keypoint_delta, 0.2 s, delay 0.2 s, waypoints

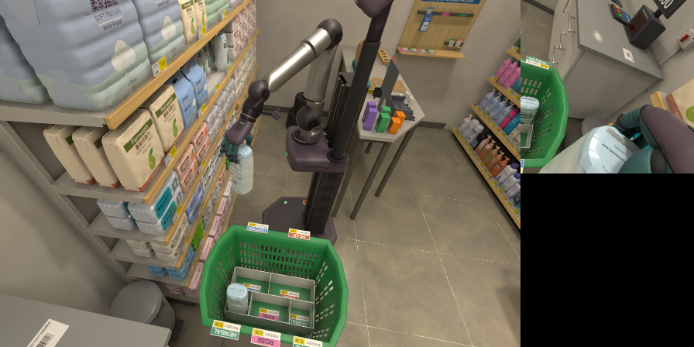R -59 588 700, -1 100 0, -65 0 -76, 49, tips 16 12 125, 21 76 125, 4 77 126, -12 71 122, -28 106 101. Base. Camera 1702, 1 69 72, 100 -2 0

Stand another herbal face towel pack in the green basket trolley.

R576532406485501488512500504t500505500i500498499m500499500r500498500l500501500 B500500500
